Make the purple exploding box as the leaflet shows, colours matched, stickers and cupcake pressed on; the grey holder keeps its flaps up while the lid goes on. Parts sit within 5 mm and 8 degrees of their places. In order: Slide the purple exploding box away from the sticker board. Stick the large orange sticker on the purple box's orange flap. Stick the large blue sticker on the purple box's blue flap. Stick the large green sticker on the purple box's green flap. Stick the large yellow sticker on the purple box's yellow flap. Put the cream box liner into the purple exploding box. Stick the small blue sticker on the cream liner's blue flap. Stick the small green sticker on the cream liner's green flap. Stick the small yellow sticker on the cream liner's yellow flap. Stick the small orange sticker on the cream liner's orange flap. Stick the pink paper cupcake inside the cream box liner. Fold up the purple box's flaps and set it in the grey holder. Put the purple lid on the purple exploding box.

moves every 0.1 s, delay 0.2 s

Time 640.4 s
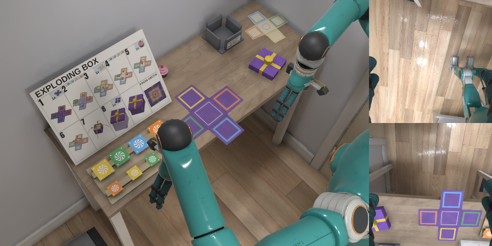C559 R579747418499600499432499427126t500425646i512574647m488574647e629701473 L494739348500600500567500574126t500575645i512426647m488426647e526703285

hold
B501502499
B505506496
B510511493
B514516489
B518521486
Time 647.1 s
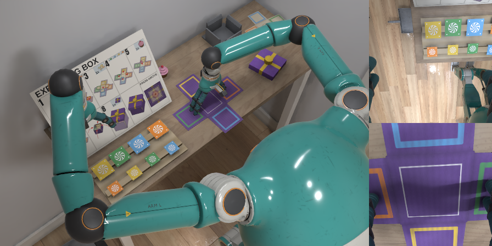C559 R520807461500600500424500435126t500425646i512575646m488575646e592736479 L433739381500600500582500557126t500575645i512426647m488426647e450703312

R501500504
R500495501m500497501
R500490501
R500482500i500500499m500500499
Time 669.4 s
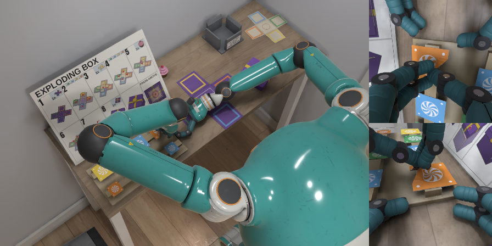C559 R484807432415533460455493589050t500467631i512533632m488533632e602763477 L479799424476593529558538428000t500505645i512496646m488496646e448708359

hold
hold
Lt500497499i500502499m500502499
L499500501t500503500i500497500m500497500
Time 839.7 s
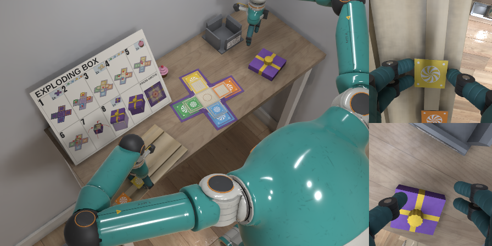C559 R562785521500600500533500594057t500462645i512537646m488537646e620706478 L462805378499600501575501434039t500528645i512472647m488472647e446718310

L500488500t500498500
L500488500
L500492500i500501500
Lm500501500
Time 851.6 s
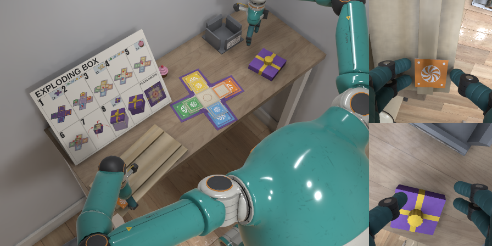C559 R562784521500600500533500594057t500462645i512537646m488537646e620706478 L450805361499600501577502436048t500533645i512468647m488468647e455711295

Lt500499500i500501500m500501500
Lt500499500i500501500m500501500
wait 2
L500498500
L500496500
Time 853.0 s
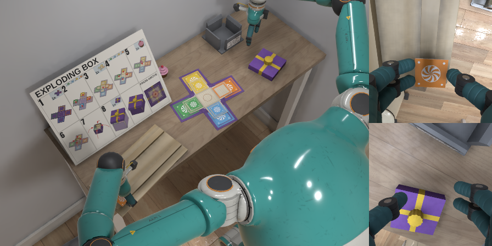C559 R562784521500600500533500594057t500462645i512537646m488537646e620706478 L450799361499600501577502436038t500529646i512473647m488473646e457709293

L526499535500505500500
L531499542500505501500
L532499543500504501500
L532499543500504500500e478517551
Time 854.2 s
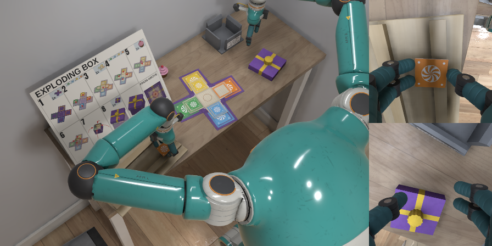C559 R562785521500600500533500594057t500462645i512537646m488537646e620706478 L484799407499600501567502426038t500529646i512473647m488473646e441727347

L533500542501504500500
L533500542501503500500
L532500542501503500500
L532499543501503500500
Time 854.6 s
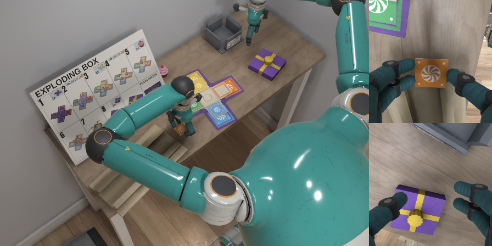C559 R562785521500600500533500594057t500462645i512537646m488537646e620706478 L498799426499600501563502422038t500529646i512473647m488473646e448730372

L532499542500504500500
L533499543500504500500
L533500543501503500500
L532500542501503500500
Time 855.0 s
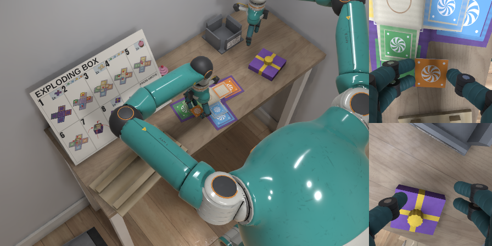C559 R562785521500600500533500594057t500462645i512537646m488537646e620706478 L512799445499600501559501419038t500529646i512473647m488473646e461732391

L531501540501503499500
L525505533501503499500
L519510525501503500500
L514513519
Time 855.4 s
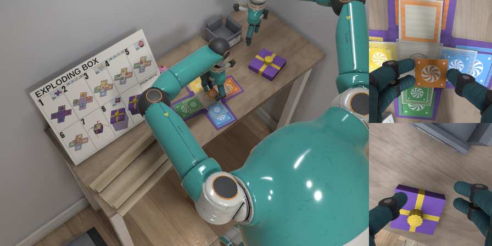C559 R562785521500600500533500594057t500462645i512537646m488537646e620706478 L526799464499600501555501416038t500529646i512473647m488473646e480734406

L510513515501502500500
L505509508
hold
L500500500
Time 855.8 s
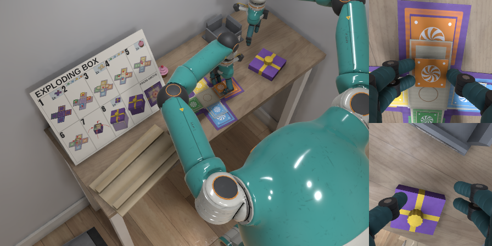C559 R562785521500600500533500594057t500462645i512537646m488537646e620706478 L533804473499600501552501414038t500529646i512473647m488473646e491738411

hold
L500501500
L500504500
L501508500
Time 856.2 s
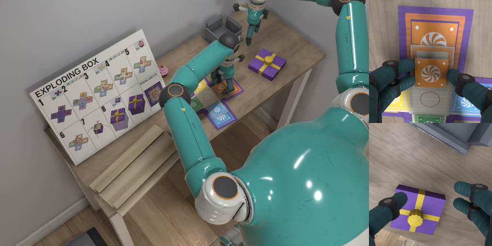C559 R562784521500600500533500594057t500462645i512537646m488537646e620706478 L533805474499600502552502414038t500529646i512473647m488473646e492738412

L501508500500499500500
L501507501
hold
L500502500
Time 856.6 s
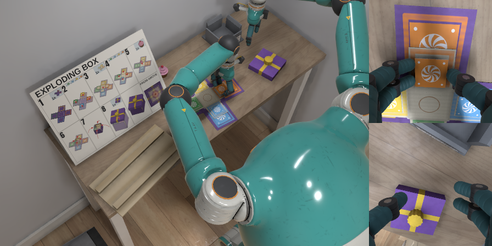C559 R562785521500600500533500594057t500462645i512537646m488537646e620706478 L534808474499600502552502415038t500529646i512473647m488473646e492739412

hold
Li500502500
Li500501500
hold
Lt500501500i500499500m500499500
Lt500503500i500497500m500497500
Lt500504500i500496500m500496500
Li500496500
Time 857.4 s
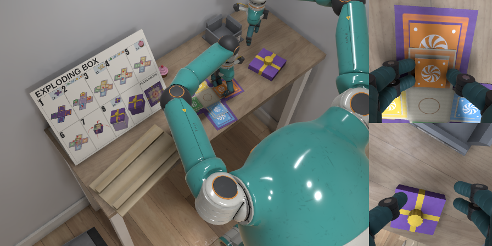C559 R562785521500600500533500594057t500462645i512537646m488537646e620706478 L534808474500600502552502415038t500529645i512473647m488473646e493740412

Lt500504500
Li500498500
hold
L500498500t500501501
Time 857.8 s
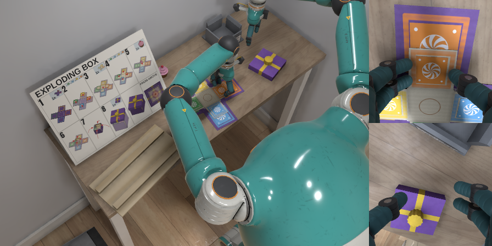C559 R562785521500600500533500594057t500462645i512537646m488537646e620706478 L534809474499600502552502415045t500531645i512470647m488470646e493740412

L500496500t500501501
L500496500
Lm500499500
Lt500499500
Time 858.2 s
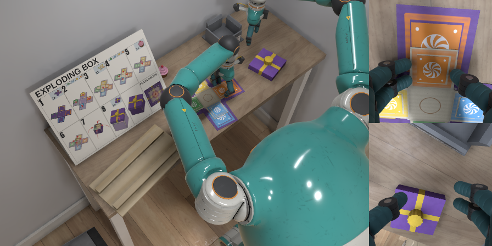C559 R562784521500600500533500594057t500462645i512537646m488537646e620706478 L534808474499600502552502415047t500533646i512469647m488469646e493740412

hold
L501500499499500500500
L508499491495501498500
L515499484493502496500
L511503488495501497500
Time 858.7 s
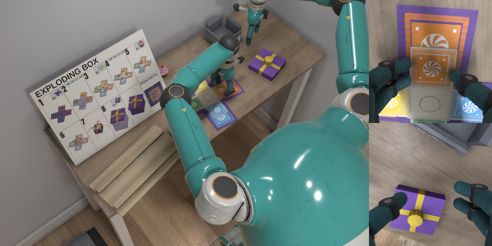C559 R562784521500600500533500594057t500462645i512537646m488537646e620706478 L534807474499600501552501415047t500533646i512469647m488469646e493739412

L504507496
L500506499
L500504499
L500501499
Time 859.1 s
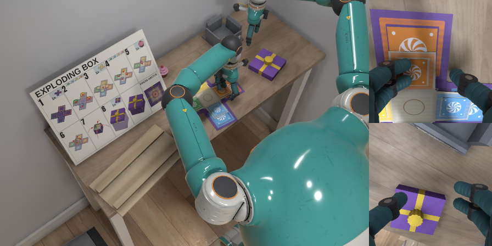C559 R562784521500600500533500594057t500462645i512537646m488537646e620706478 L538808469503600495551494414047t500533646i512469646m488469646e493740412

L501498498
L503498494
L505499490
L504503493
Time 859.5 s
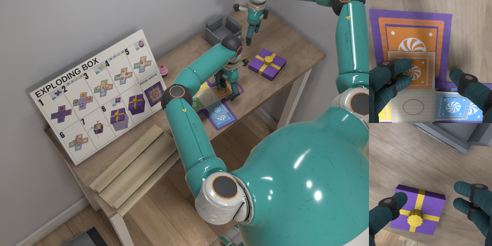C559 R562785521500600500533500594057t500462645i512537646m488537646e620706478 L538807469503600495551494414047t500533646i512468646m488468646e493740412

L501507498
L500506500
hold
L500501499
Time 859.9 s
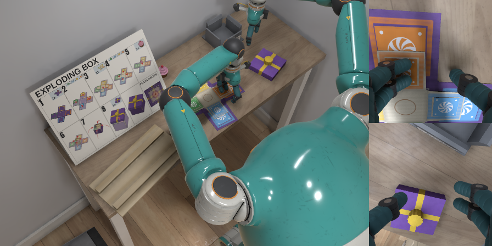C559 R562784521500600500533500594057t500462645i512537646m488537646e620706478 L540808466503600495551494414047t500533646i512469646m488469646e492740412

L500496499i500499501m500499501
L500488500
L500481500
L500487499
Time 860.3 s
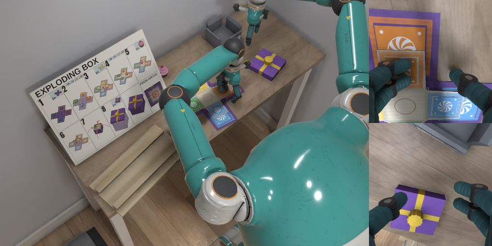C559 R562785521500600500533500594057t500462645i512537646m488537646e620706478 L540806466503600494551494414047t500533646i512468647m488468647e492740412

L501495500
hold
hold
hold
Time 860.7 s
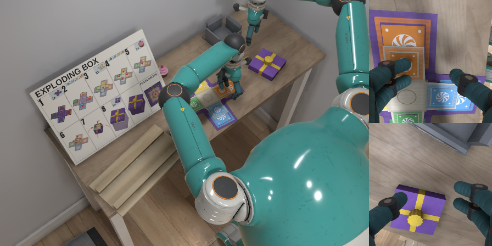C559 R562784521500600500533500594057t500462645i512537646m488537646e620706478 L540802466504600494551493414048t500533646i512468647m488468647e492737412

B501503496
B502509489
B504516481
B505522474
B506527468
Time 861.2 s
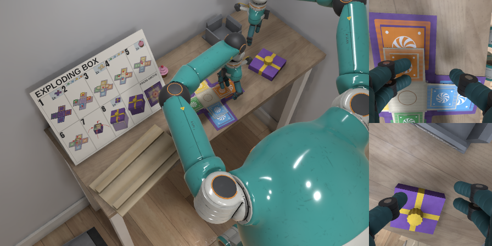C559 R563785521500600500534500594057t500462645i512537646m488537646e620706477 L541802466503600494550493414048t500533646i512468647m488468647e491737412

B507530463
B508532460
L499501500 B509533459
B508533460
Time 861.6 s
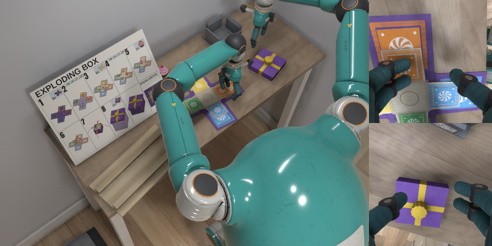C559 R568784517500600500543500590057t500462645i512537646m488537646e621706469 L541802466503600494541493409048t500533646i512468647m488468647e486737417

B508531462
B507528466
B506524471
B504519477
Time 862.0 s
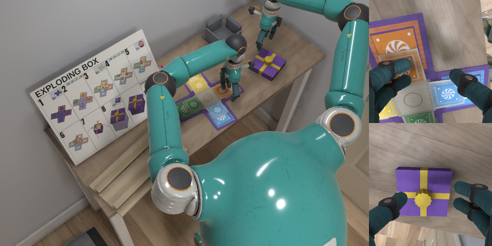C559 R574784513500600500554500584057t500462645i512537646m488537646e621706458 L540802465502600494530493405048t500533646i512468647m488468647e481737423

B503513484
B501506492
hold
hold
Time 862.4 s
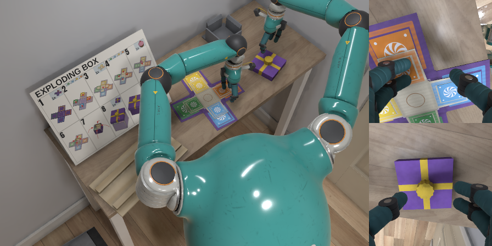C559 R577784510500600500560500580057t500462645i512537646m488537646e620706452 L540802464502600493523493403048t500533646i512468647m488468647e478737427

hold
hold
L499497500t500501500
L496480502t500506500i500495500m500495500
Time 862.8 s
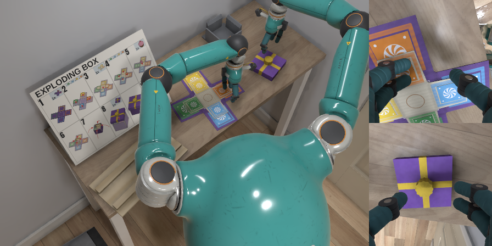C559 R578785510500600500560500580057t500462645i512537646m488537646e620706452 L541802464502600493522493403048t500533646i512468647m488468647e478737427

L489465505500499501500
L473473512500497502500
L459490518500495502500
L452499521501494503500
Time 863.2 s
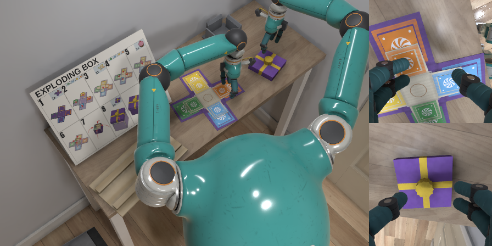C559 R578785510500600500560500580057t500462645i512537646m488537646e620706452 L538794466501600494523494403055t500537646i512465647m488465647e476733427

L451500522501494503500
L452500522500493503500
L452500521500493503500
L452500521501494503500
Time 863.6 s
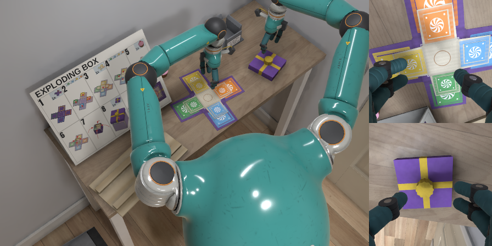C559 R578785510500600500560500580057t500462645i512537646m488537646e620706452 L518791474498600495531496405058t500538646i512463647m488463647e466731426

L452500522501494503500
L453500522500494504500
L453500521500494504500
L459504519501495503500
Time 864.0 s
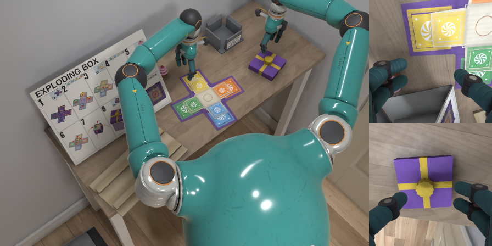C559 R578784510500600500560500580057t500462645i512537646m488537646e620706452 L497791484494600495541497409058t500538646i512463647m488463647e460731424

L467508515501496502500
L481506509
hold
hold
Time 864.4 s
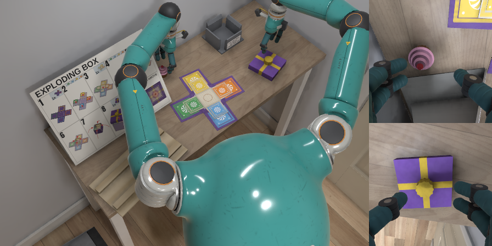C559 R578784510500600500560500580057t500462645i512537646m488537646e620706452 L478793491490599494548499412058t500538646i512463647m488463647e460732424

hold
L501507502
L502514504
L502518503
